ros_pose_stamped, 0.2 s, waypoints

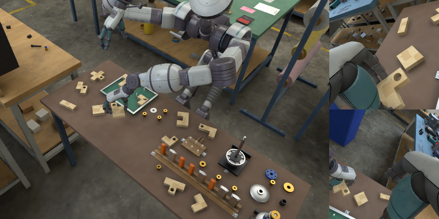R 648 -245 431, 0 0 -100, 100 0 0, 119, tips 21 -14 152, 30 130 154, 6 130 155. L 787 -122 104, 0 0 -100, -77 64 0, 64, tips 21 -8 153, 30 -92 155, 6 -91 155. Base. Camera 1453 704 1243, -55 -40 -73, -64 77 6
right_pose: {position: {x: 0.6480, y: -0.2450, z: 0.4315}, orientation: {x: 0.707, y: 0.707, z: -0.001, w: 0.000}}
right_gripper: {position: 0.1190}
right_thumb: {thumb_x: 0.0213, thumb_y: -0.0136, thumb_z: 0.1519}
right_index: {index_x: 0.0300, index_y: 0.1296, index_z: 0.1536}
right_middle: {middle_x: 0.0057, middle_y: 0.1302, middle_z: 0.1545}
left_pose: {position: {x: 0.7867, y: -0.1221, z: 0.1036}, orientation: {x: 0.425, y: -0.905, z: -0.002, w: 0.001}}
left_gripper: {position: 0.0636}
left_thumb: {thumb_x: 0.0214, thumb_y: -0.0077, thumb_z: 0.1532}
left_index: {index_x: 0.0298, index_y: -0.0923, index_z: 0.1549}
left_middle: {middle_x: 0.0057, middle_y: -0.0912, middle_z: 0.1547}
base: {forward: 0.0000, left: 0.0000, turn_left: 0.000}

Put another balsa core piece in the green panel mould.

right_pose: {position: {x: 0.6490, y: -0.2439, z: 0.4314}, orientation: {x: 0.707, y: 0.707, z: -0.001, w: 0.001}}
right_thumb: {thumb_x: 0.0212, thumb_y: -0.0135, thumb_z: 0.1519}
left_pose: {position: {x: 0.7417, y: -0.1276, z: 0.1031}, orientation: {x: 0.525, y: -0.851, z: -0.003, w: 0.003}}
left_gripper: {position: 0.0486}
left_thumb: {thumb_x: 0.0222, thumb_y: -0.0218, thumb_z: 0.1527}
left_index: {index_x: 0.0297, index_y: -0.0834, index_z: 0.1537}
left_middle: {middle_x: 0.0058, middle_y: -0.0857, middle_z: 0.1535}
base: {forward: 0.0000, left: 0.0001, turn_left: 0.000}
